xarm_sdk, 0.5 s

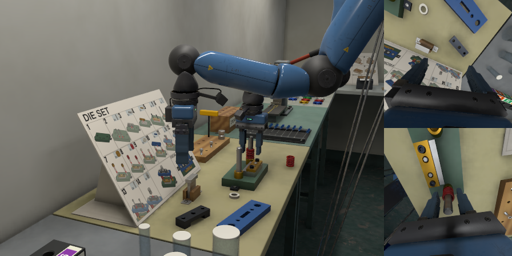R 393 -47 75, 0 0 -100, 96 -29 0, 42. L 565 271 162, 0 0 -100, 0 100 0, 94. Base. Camera 440 1158 450, 12 -96 -25, -99 -12 0
right.set_servo_cartesian([393.0, -47.3, 75.0, 180.0, 0.1, 73.3])
right.set_gripper_position(381)
left.set_servo_cartesian([564.8, 271.4, 162.0, 180.0, 0.0, -180.0])
left.set_gripper_position(850)
base.move(0.0, 0.0, 0.0)

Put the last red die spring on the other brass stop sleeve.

right.set_servo_cartesian([393.2, -47.8, 117.6, 180.0, 0.0, 73.3])
right.set_gripper_position(417)
left.set_servo_cartesian([565.0, 271.4, 162.0, 180.0, 0.0, -180.0])
base.move(-0.1, 0.0, 0.0)
